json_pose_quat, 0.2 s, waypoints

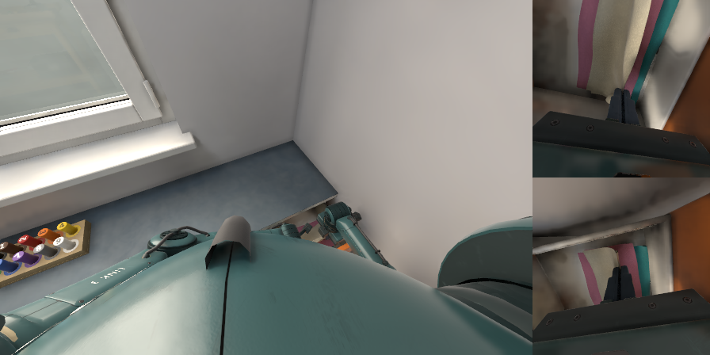R 348 -290 660, 3 -11 -99, -95 -31 1, 2. L 296 -125 660, 3 -11 -99, -95 -32 1, 2. Base. Head -8 52. Camera 103 -11 1397, 61 -9 -79, -14 -99 0
{"right": {"position": [0.348, -0.290, 0.660], "rotation": [0.038, 0.809, -0.586, 0.043], "gripper": 0.002}, "left": {"position": [0.296, -0.125, 0.660], "rotation": [0.034, 0.811, -0.582, 0.043], "gripper": 0.002}, "base": [0.000, 0.000, 0.000], "head": [-0.141, 0.909]}

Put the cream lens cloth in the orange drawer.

{"right": {"position": [0.343, -0.291, 0.658], "rotation": [0.056, 0.809, -0.584, 0.028], "gripper": 0.005}, "left": {"position": [0.292, -0.126, 0.658], "rotation": [0.058, 0.812, -0.581, 0.025], "gripper": 0.006}}
